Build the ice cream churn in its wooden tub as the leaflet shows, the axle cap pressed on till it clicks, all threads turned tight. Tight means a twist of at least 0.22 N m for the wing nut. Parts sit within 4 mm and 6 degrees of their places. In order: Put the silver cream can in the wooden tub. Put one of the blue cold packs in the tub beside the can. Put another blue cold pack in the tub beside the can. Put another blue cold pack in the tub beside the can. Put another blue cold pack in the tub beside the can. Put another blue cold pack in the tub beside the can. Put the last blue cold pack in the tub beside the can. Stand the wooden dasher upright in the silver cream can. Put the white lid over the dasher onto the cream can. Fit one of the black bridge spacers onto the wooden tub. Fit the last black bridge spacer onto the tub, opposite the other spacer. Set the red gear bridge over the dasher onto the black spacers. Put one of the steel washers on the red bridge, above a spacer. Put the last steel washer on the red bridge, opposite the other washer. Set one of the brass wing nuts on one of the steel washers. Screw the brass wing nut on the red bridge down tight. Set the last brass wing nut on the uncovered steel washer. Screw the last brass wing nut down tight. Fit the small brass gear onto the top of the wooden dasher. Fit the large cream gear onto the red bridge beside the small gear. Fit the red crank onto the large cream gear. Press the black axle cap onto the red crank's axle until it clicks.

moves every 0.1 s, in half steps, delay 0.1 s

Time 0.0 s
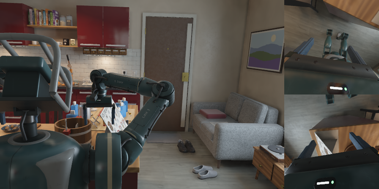C511 R456579479501600500401500484110e523537449 L380571453501600501599499515110e318531412

hold
R500496500 L500496500
R500486500e500486500 L500486500e500486500
R500472500e500472500 L500474500e500472500
R500462500e500462500 L500462500e500462500
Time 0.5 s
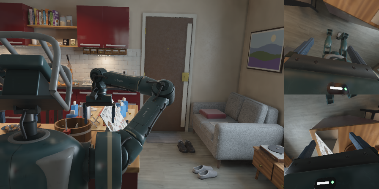C511 R456577479501600499401500484110e523536449 L380569453501600501599499515110e318530412

R500452500e499458498 L500452500e502458499
R500452500e497456499 L500450500e503458501
R499458498e500460500 L500458500e501460502
R500460500e500460500 L500462500e500460500
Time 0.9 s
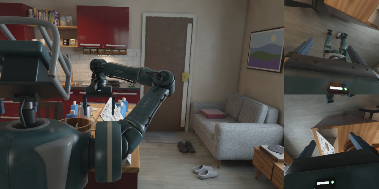C511 R456566478501600500401501484110e523524449 L380558453501600501599499515110e318519412

R500460500e500460500 L500462500e500460500
R500460500e500460500 L500460500e500460500
R500460500e500460500 L500460500e500460500
R500462500e500460500 L500460500e500460500
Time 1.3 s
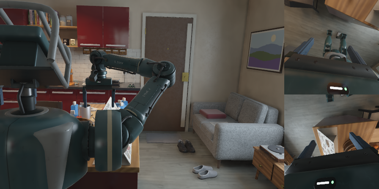C511 R456558478501600500401501484110e523518449 L380550453501600501599499515110e318512412

R500460500e500460500 L500460500e500460500
R500460500e500460500 L500460500e500460500
R500462500e501462502 L500462500e500460500
R500462500e501460502 L500462500e500460500
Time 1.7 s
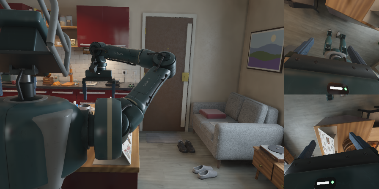C511 R456549478501600500401501484110e523509449 L380541453501600501599499515110e318503412

R500466500e501460502 L500466500e498460501
R500476500e503466501 L500476500e496468502
Le498484501
hold
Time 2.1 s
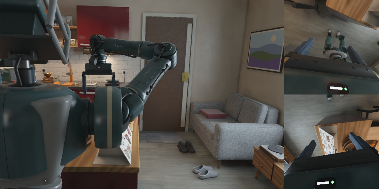C511 R456543478501600500401500484110e523501449 L380535453501600501599499516110e318495412

hold
hold
hold
R516498506500514500500 L479498497
R536498510500530500500 L453498493
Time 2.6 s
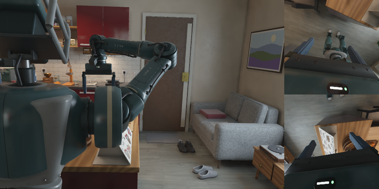C511 R456543478501600500401500484110e523500449 L380535453501600501599499515110e318495412

R548498513500540500500 L428500487
R555500514500546500500 L411500484e449540453
R559500517500550500500 L402500484e451542448
R559500517500550500500 L399500483e454548449
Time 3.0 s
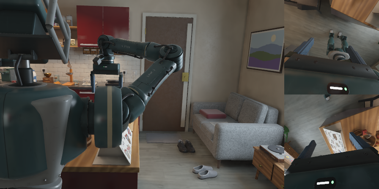C511 R467543482500600499401500517110e531504444 L363535450501600501599499516110e306504402

R558500515500550500500 L400500485e458550453
R559500517502550499500 L400498485e464550457
R559498517502550499500 L412498486e474540464
R559500517500550500500 L429500489e485522463
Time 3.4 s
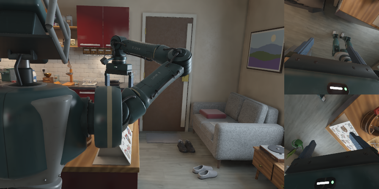C511 R478543485500600500413500548110e536506440 L344535447501600501599499516110e300512395

R559500517500550500500 L450500492e494506468
R560500516500548500500 L470498497e499498478
R560498516500548500500 L486498498e500498491
R559500517500548500500 Le501498497
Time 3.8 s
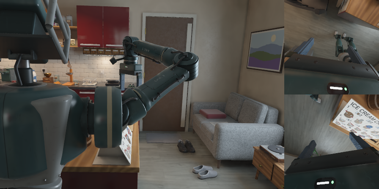C511 R493543488499600500440500580110e542510435 L332535445501600501599499516110e297515388

R554500517499548498500
R549500515500544500500
R537500509500530500500
R522500505500518500500e503498492 L500500500
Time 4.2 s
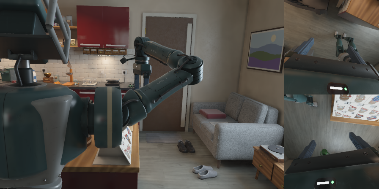C511 R503543491499600500468500595110e544512434 L331535445501600501599499516110e298515388

R510500502
R503498501501502497500
R500500500
R500500500500500500500
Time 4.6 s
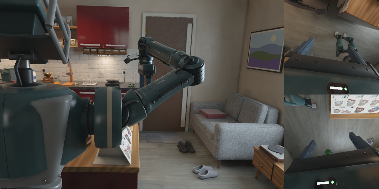C511 R506543492500600500476500597110e545512432 L331535445501600501599499516110e298515388

hold
hold
hold
hold
B499498502
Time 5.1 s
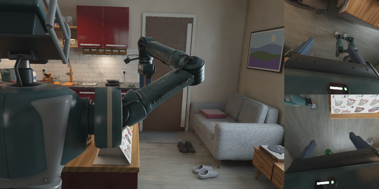C511 R506543492500600500476500597110e545512432 L331535445501600501599499516110e298515388

B498495505
B497493508
B495491510
B494488512
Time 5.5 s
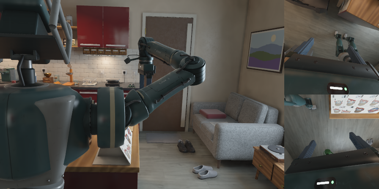C511 R506543493500600500474500597110e546512433 L333535443501600501598499517110e299515386

B493486514
B493484516
B492482519
B491480521
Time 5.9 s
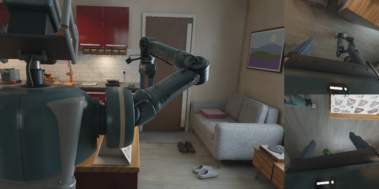C511 R508543494500600500470500595110e550512437 L337535437501600501598499522110e305515378

B490478523
B489476525
B488473527
B487471529
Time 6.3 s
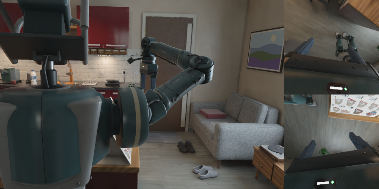C511 R510543497500600500462500593110e557512444 L344535426501600501595499530110e319515364

B486470531
B486469533
B486468534
B485466535
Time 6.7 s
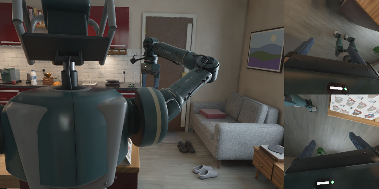C511 R512543501500600500454500589110e563512450 L353535415500600501593499538110e331515353

B484464536
B484463537
B483463539
B483462540
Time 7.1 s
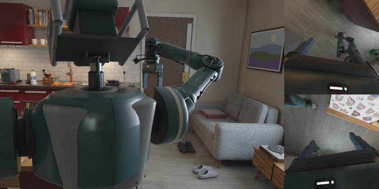C511 R515543505500600500445500583110e571512461 L366535403500600501588499548110e351515339

B483461540
B483460540
B482460541
B482459542
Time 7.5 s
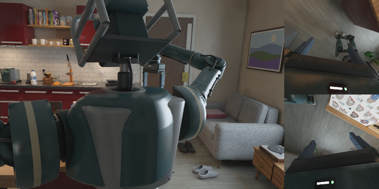C511 R517543511500600500435500576110e577512473 L382535390500600501581499558110e375515325

B482459542
B482459542
B482460542
B482460542
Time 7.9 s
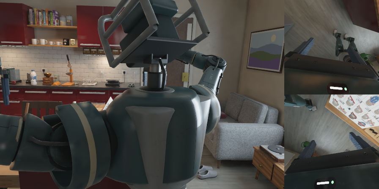C511 R519543517500600500425500566110e584512491 L402535379500600501572499570110e408515312

B483460542
B483460541
B483461540
B483462539
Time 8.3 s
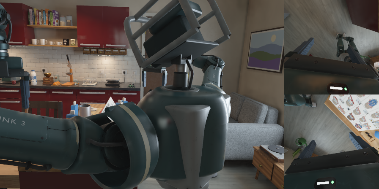C511 R519543522500600500418500557110e587512502 L419535372500600501564499577110e428515307

B483463538
B484464537
B485465536
B485466534
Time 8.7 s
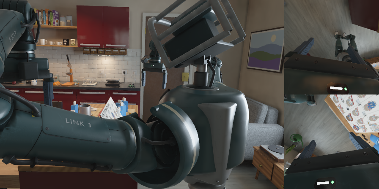C511 R519543528500600500412500547110e589512515 L437535367500600501554499584110e454515303

B485468533
B486470532
B487471530
B488473528
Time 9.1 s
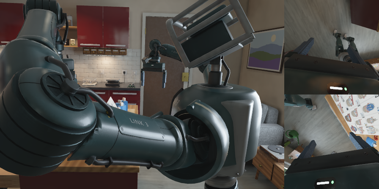C511 R518543532500600500407500538110e589512527 L453535364500600501546499589110e477515303

B489475526
B489477524
B490478522
B491480520
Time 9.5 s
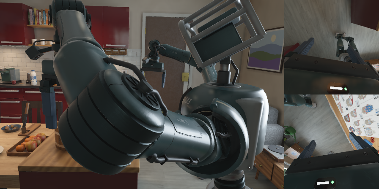C511 R517543536500600500405500530110e588512539 L467535363499600501538499593110e498515304

B492483518
B493486515
B494488513
B495490511
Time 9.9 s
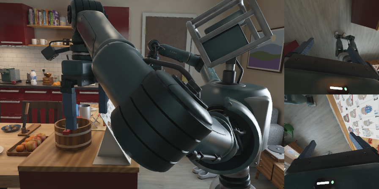C511 R517543538500600500403500526110e588512543 L474535363499600501534499594110e507515305

B496492509
B498494506
B499496503
hold
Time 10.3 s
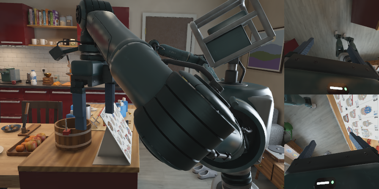C511 R516543540500600500403500523110e587512546 L477535363499600501532499595110e513515307

B499499501
B499497503
B498494506
B497491508
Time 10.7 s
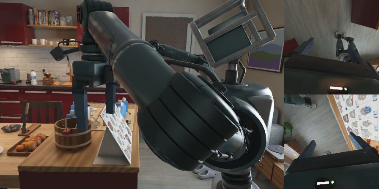C511 R516543540500600500403500523110e587512547 L478535363499600501531499595110e514515307

B497489509
B496487511
B496486513
B495484515
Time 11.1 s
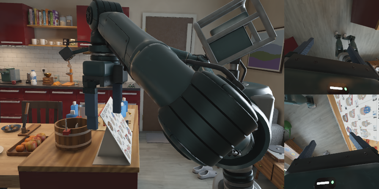C511 R515543542500600500402500520110e586512551 L483535364499600501528499596110e520515309

B495482517
B494479518
B493477520
B493476522
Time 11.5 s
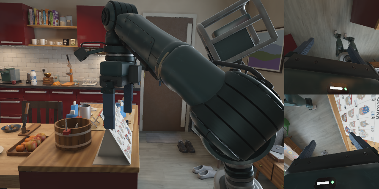C511 R514543546500600500401500515110e584512558 L491535366499600501523499597110e530515313

B493474523
B492472525
B491471526
B491469527
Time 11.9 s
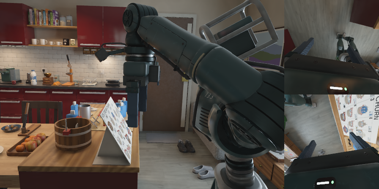C511 R511543551500600500400500506110e580512570 L503535371499600501515499599110e548515321

B491467529
B491466530
B490465531
B490464532
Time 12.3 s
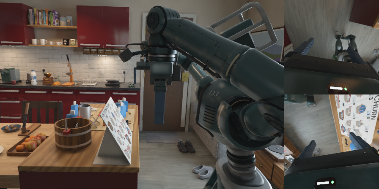C511 R508543557500600500400500497110e574512582 L516535377499600501506499600110e565515331

B490463533
B489462534
B489462535
B489461535
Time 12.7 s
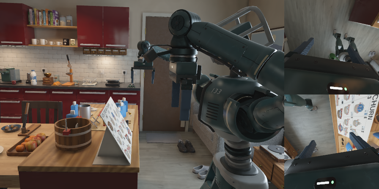C511 R504543563500600500401500488110e569512592 L528535384499600501497499600110e579515341

B489460535
B489460536
B489460536
B489459536
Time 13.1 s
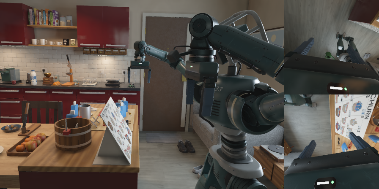C511 R497543569500600500403500476110e557512608 L544535395499600501484499599110e602515361

B489459537
B489459537
B489460536
B489460535
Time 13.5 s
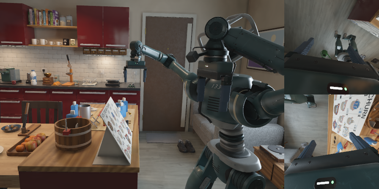C511 R492543574500600500406500467110e549512617 L555535405499600500475499597110e614515374

B489461535
B489461535
B489462534
B489462533
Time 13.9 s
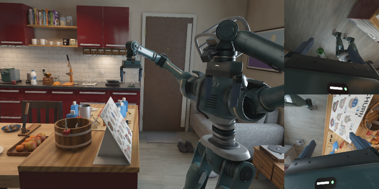C511 R485543579500600500410500457110e537512627 L566535417499600500465499594110e628515393

B490464532
B491465532
B491466531
B490467529
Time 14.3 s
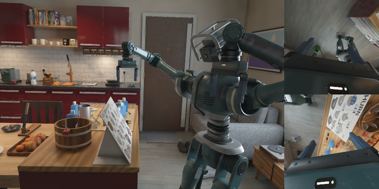C511 R479543582500600500415500448110e526512636 L576535429499600500456499590110e639515412

B491469528
B492470526
B492472525
B492473524
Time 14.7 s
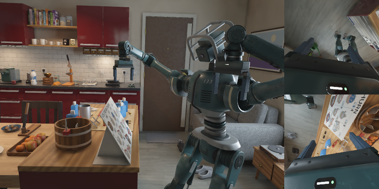C511 R473543585500600500419500441110e515512642 L582535441499600500448499586110e647515429

B492475523
B493477521
B494479519
B495481517
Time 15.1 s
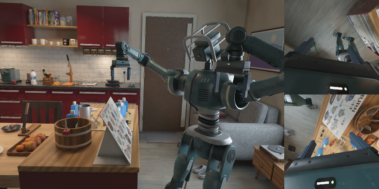C511 R469543587500600500423500436110e506512647 L587535450499600500443499582110e653515443

B495483515
B495485513
B496487512
B497489510
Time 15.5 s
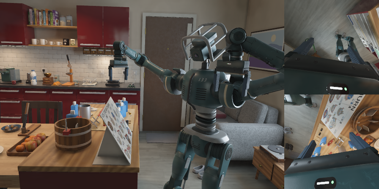C511 R465543588500600500427500432110e499512650 L590535457499600500439499579110e657515455

B497491508
B498494506
B499496504
hold
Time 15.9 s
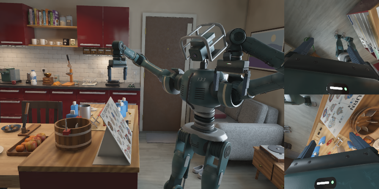C511 R464543588500600500428500431110e496512651 L591535460499600500437499578110e658515459

hold
hold
hold
B499499502
B497495509
